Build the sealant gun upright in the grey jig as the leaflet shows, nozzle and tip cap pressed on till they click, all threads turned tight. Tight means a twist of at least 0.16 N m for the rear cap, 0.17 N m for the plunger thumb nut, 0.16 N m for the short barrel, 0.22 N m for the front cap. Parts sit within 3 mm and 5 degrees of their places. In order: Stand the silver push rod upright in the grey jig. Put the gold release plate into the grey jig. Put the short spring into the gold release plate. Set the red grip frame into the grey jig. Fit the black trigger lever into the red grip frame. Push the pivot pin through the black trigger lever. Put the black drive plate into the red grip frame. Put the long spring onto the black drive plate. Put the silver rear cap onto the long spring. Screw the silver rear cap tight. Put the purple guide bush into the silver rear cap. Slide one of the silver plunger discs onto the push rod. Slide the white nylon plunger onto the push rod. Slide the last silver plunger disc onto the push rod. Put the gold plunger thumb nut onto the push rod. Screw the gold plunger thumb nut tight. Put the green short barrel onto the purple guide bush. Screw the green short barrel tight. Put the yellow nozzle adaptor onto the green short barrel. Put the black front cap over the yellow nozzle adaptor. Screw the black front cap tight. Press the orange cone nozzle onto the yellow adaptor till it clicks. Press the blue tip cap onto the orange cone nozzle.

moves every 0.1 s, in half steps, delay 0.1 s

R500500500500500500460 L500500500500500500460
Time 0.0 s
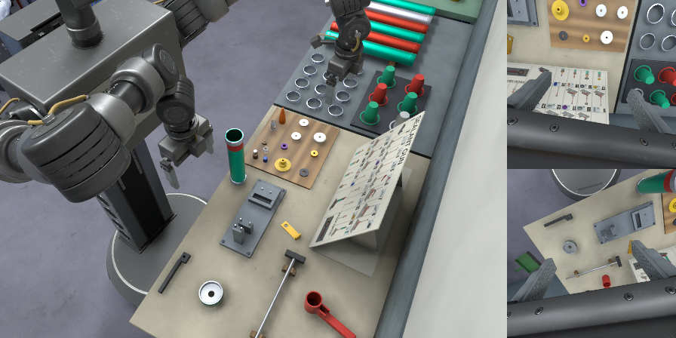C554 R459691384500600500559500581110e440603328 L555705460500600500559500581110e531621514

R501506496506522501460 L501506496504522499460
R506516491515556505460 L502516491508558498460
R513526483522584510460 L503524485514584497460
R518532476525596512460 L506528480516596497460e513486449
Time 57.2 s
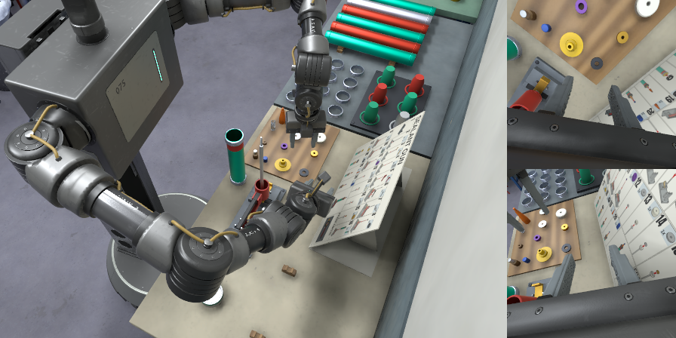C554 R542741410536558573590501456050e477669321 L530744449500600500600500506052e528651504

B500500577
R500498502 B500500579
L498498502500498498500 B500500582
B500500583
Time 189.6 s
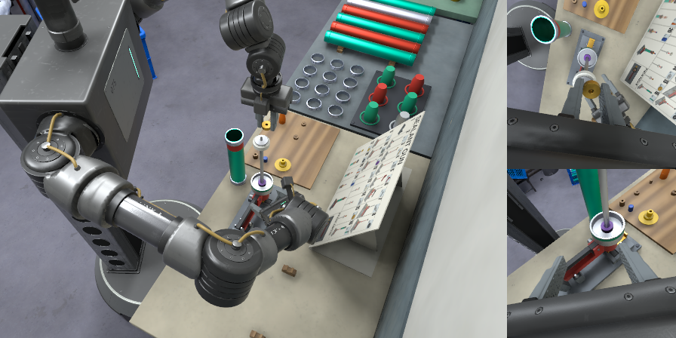C554 R501743394457560567584500554076e484664314 L501692416501600500595499468023e487606474

L492488491500490500500e490488492
L497496496500496500500
L500500500
hold
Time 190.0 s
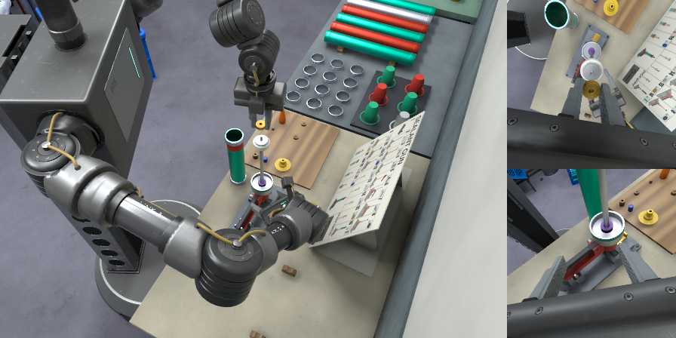C554 R501743394457560567584500554076e484664314 L499688413500600500598500479023e484603472

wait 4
L500500502
hold
hold
hold
L500536500
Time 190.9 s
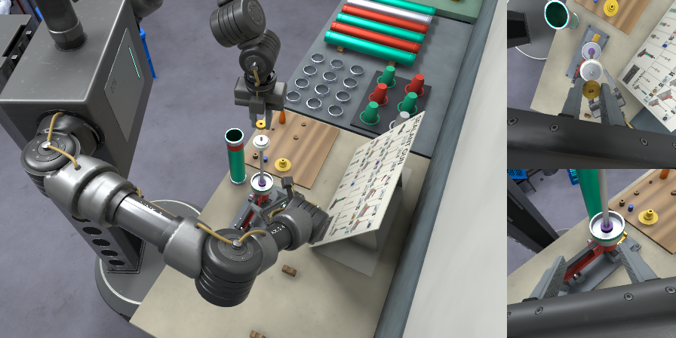C554 R501743394457560567584500554076e484664314 L499688413500600500598500479023e484603472

L500568502
L500568502
L502542502
L498518500
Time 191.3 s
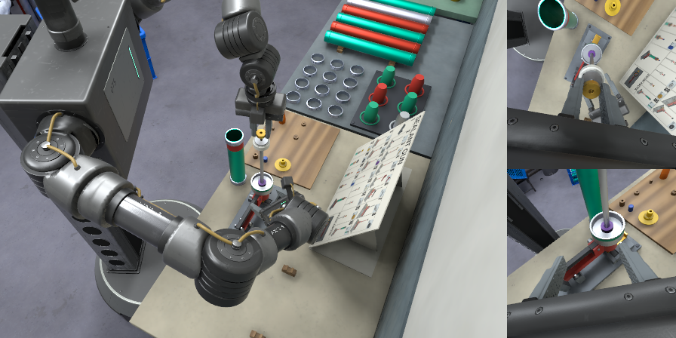C554 R501743394457560567584500554076e484664313 L499698413500600500598500479023e488609471

hold
L498502500
hold
hold
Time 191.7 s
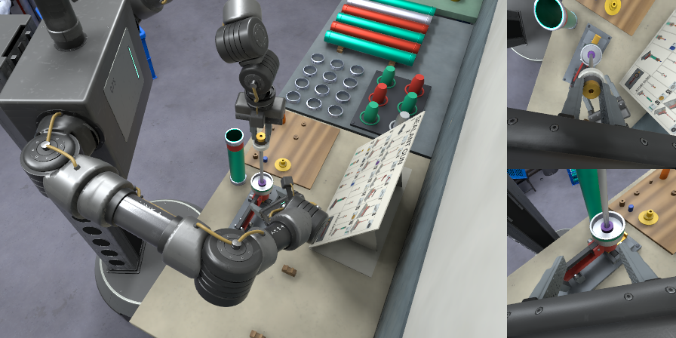C554 R501743394457560567584500554076e484664314 L499700413501600500598499479023e489610471

hold
hold
L500502500500546500500
L502502500500592500500e487480494
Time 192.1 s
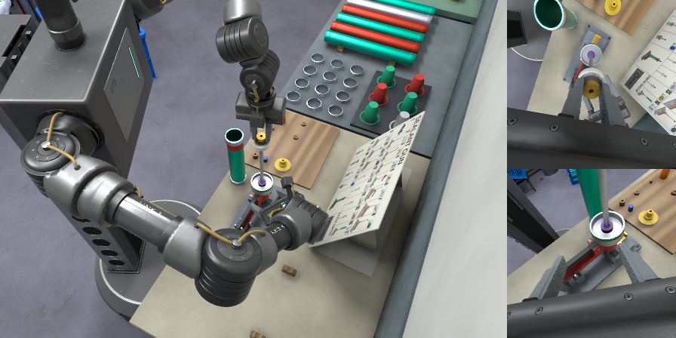C554 R501743394457560567584500554076e484664314 L499700413500600500597500477023e489610471

L502502500500616500500
L500502500500616500500
L500502500500618500500e482476489
L502502500500618500500
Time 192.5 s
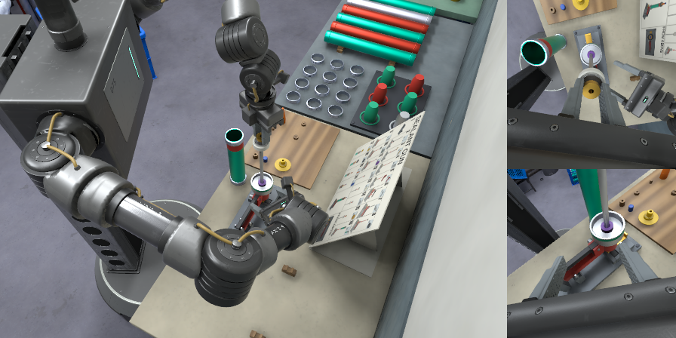C554 R501743394457560567584500554076e484664314 L499700413501600500553500415023e486606470

L500502500500620500500
L500502500500618500500
L500502500500618500500e479478486
L500502500500618500500
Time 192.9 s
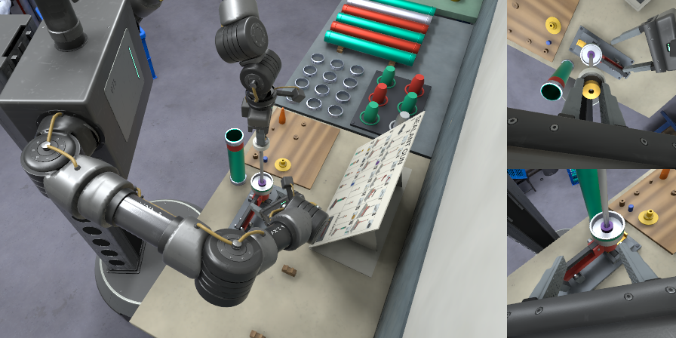C554 R501743394457560567584500554076e484664313 L499700413500600500474500404023e483602468

L498502500500618500500
L498502500500618498500
L500502500500620500500e490490490
L500502500500618500500e495496495
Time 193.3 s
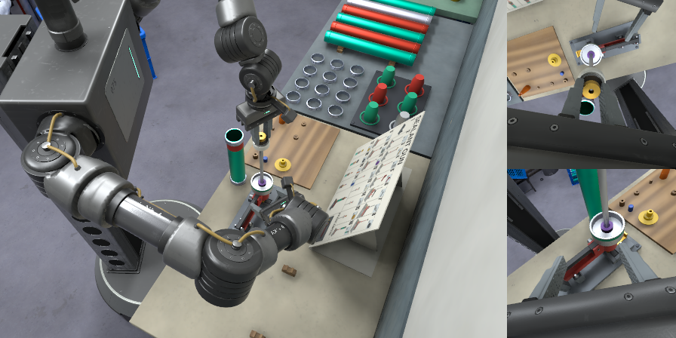C554 R501743394457560567584500554076e484664313 L499700413500600499411500454023e479598466

L500502500500618500500e502502498
L498502500500618498500
L498502500500618498500e502500500
L500502500500616500500
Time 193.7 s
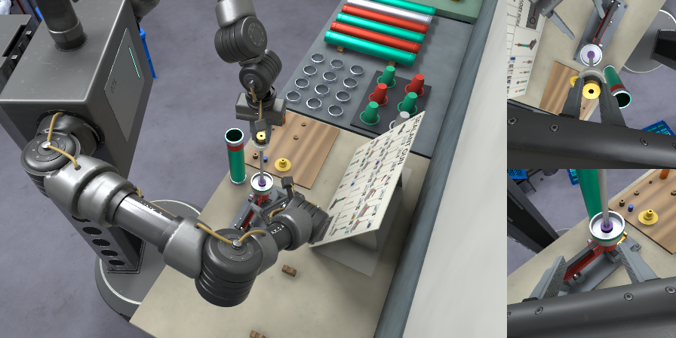C554 R501743394457560567584500554076e484664313 L499700413500600500406500534023e478597465

L500502502500616500500e502504502
L500502502500618500500
L500502502500618500500e502502502
L500502502500610500510
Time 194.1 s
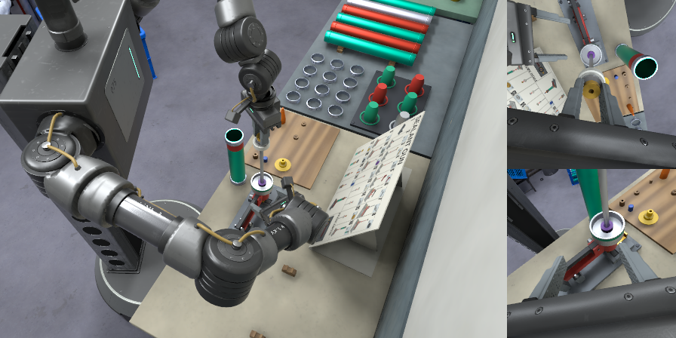C554 R501743394457560567584500554076e484665313 L498700413500600500460500592023e477597465

L500502500500572500508
hold
hold
hold
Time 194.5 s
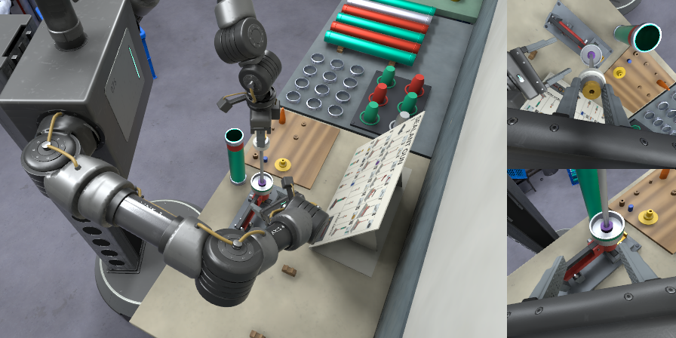C554 R501743394457560567584500554076e484664314 L498701413500600500501500600031e477596464

hold
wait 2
L502500502500454500500
L502500502500408500500
L502500500498384500500
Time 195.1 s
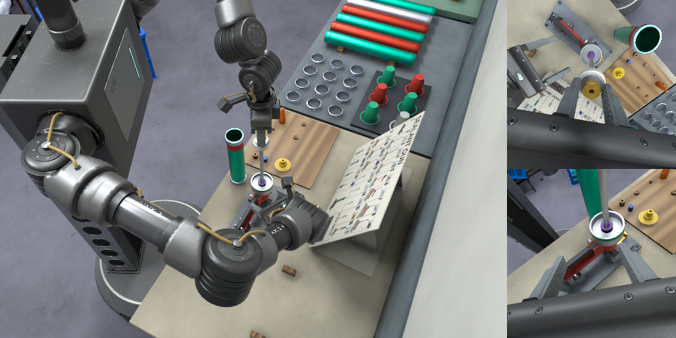C554 R501743394457560567584500554076e484664314 L499700413500600500491500600031e477596464

L502500500500382500500
L500500502500380500500
L498500500500380500500
L498500500500380500500
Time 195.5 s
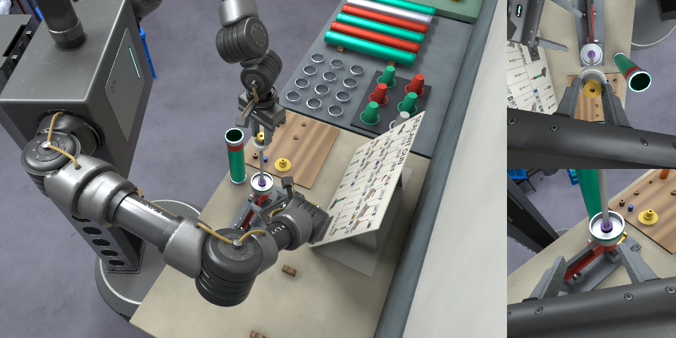C554 R501743394457560567584500554076e484664314 L499701413500600500415500553031e483602469

L500500500500380500500
L500500500500380500500e513518506
L500500500500382500500
L500498500500380500500
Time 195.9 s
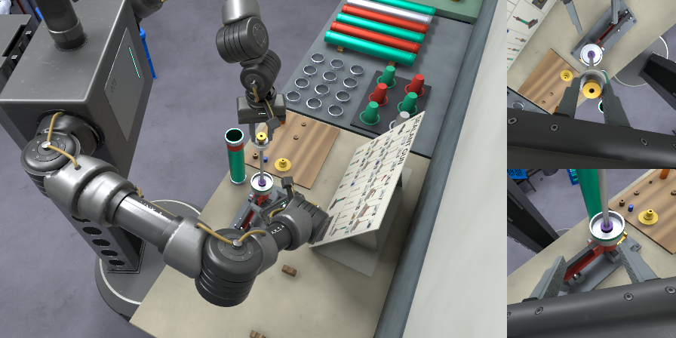C554 R501743394457560567584500554076e484664314 L499701413500600499402500482031e486606470

L500500500500382500500
L500500500500382500500
L500500500500380500500
L500500500500380500500e508518500
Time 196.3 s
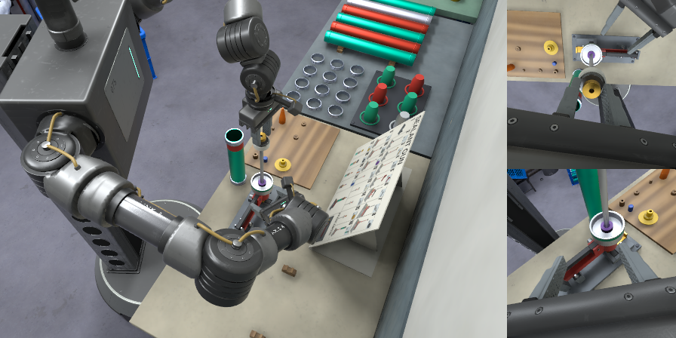C554 R501743394457560567584500554076e484664314 L499700413500600499447500415031e489611472

L498500500500382500500e500502498
L498500502500380500500
L498500502500380502500e499498496
L500500500500380502500e497496496
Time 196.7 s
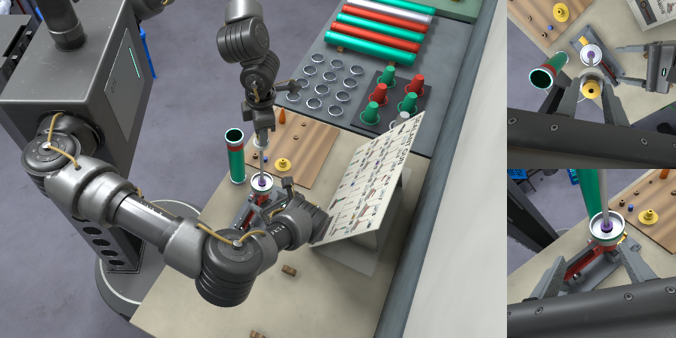C554 R501742394457560567584500554076e484664313 L499700413501600500537499407031e490613472

L500500500500380500500e499498496
L500500500500380500500e500500498
L500500500500388500478
L500500500500428500500
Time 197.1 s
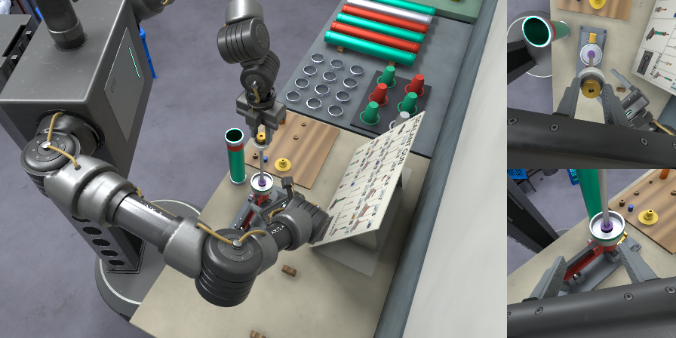C554 R501743394457560567584500554076e484664314 L499700413500600500590500456031e490613472

L500500500500470500500
hold
L498500500500508500500
L498500500500546500500
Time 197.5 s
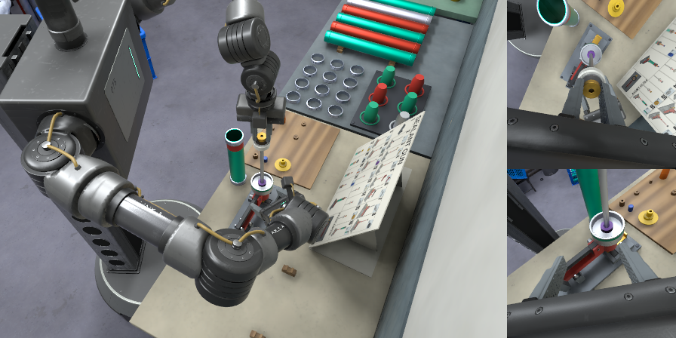C554 R501743394457560567584500554076e484664314 L499700413500600500599500486023e491614472

L500500500500588500500e487478496
L500500500500614500500
L500500500500620500500
L500500500500620500500
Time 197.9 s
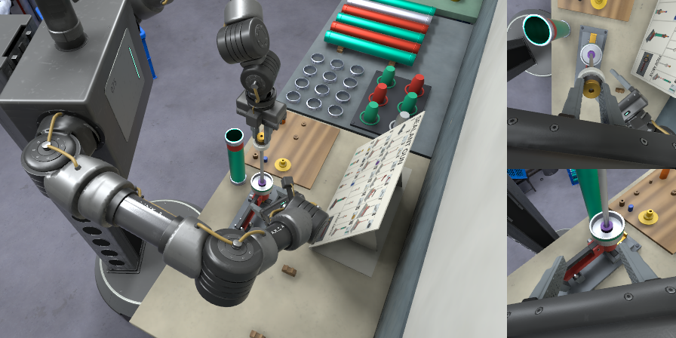C554 R501743394457560567584500554076e484664314 L499700413500600500580500440023e489610471

L500500500500620500500e482474493
L500500500500620500500
L500500500500620500500
L500500500500620500500
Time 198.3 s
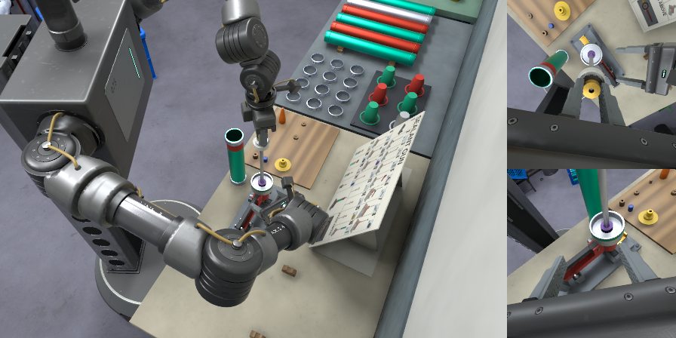C554 R501743394457560567584500554076e484664313 L499701413500600500509500400023e486606470

L500500502500620500500e480474490
L500500502500620500500
L500500500500618500500
L500500500500620500500
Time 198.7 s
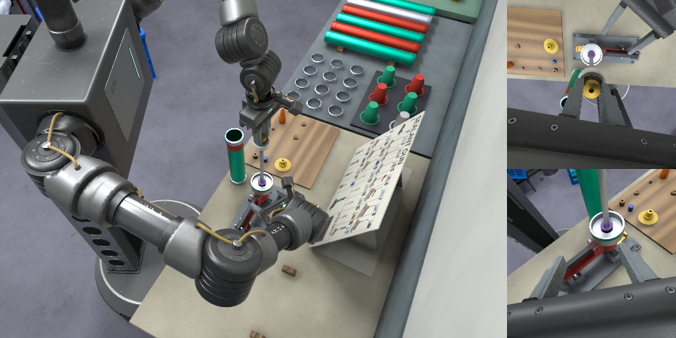C554 R501743394457560567584500554076e484664313 L499701413500600500433500426023e482601468

L500500500500620500500
L500500500500620500500
L500500500500618500500e491490494
L500500500498620500500e498498500
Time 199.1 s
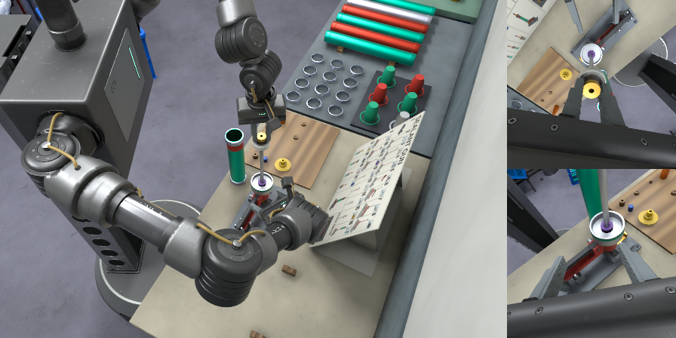C554 R501743394457560567584500554076e484664313 L499701413500600500400500500023e478598465

L500500500498620500500e500498502
L500500502500620500500e503502504
L500500500500620500500
L500500500500620500500
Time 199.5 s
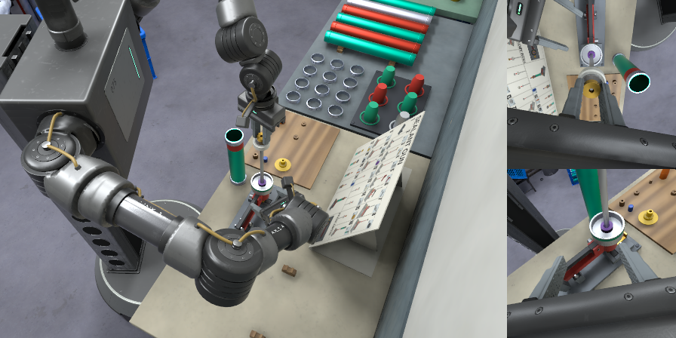C554 R501743394457560567584500554076e484664314 L499701413500600500434500575022e478597465

L500500500500610500510
L500500500500572500509
L500500500500530500500
L500500500500506500500
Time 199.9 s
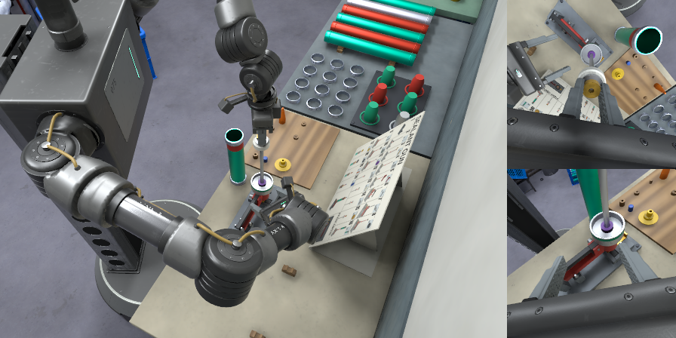C554 R501743394457560567584500554076e484664314 L499701413500600500499500600026e476595463

hold
hold
hold
hold
L500500502500454500500
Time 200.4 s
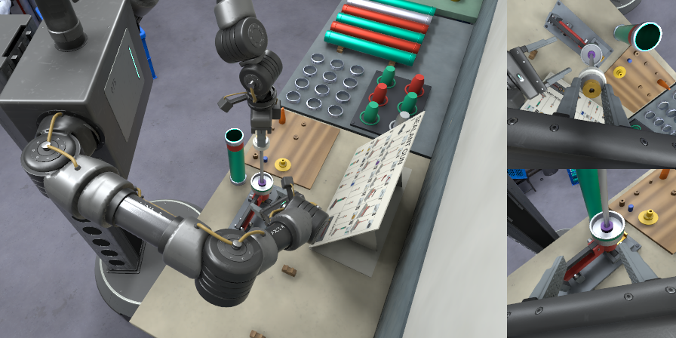C554 R501743394457560567584500554076e484664313 L499701413500600500502500600031e475595463

L500500502500406500500
L500500500500382500500
L500500500500380500500
L500500500500382498500
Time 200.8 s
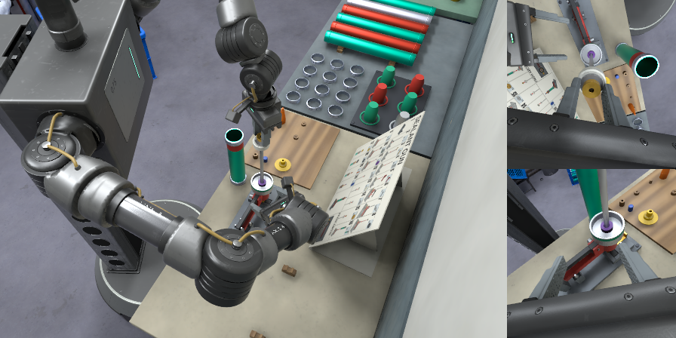C554 R501743394457560567584500554076e484664313 L499701413499600500444500583031e478598465

L500500500500380498500
L498500500500380500500
L500500500500380500500e516518509
L500500502500382500500
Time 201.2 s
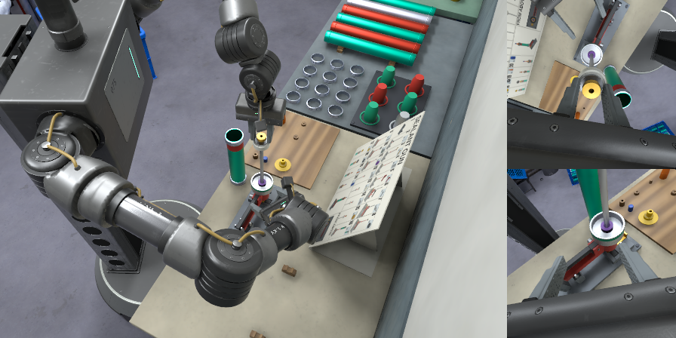C554 R501743394457560567584500554076e484664313 L499701413500600500401500513031e483602469

L500500500500382500500
L500500500500380500500
L500500500500380500500
L500500500500382500500e513520506
